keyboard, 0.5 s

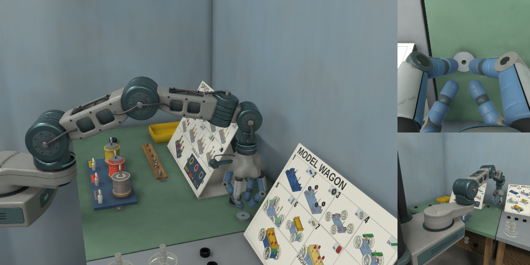R 131 682 1110, 0 100 0, 46 0 89, 28, tips 0 -24 158, 23 0 157, 0 24 158, -24 0 157. Base. Camera 1544, 0 39 92, 100 0 0

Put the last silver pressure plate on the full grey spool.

> a1 f35
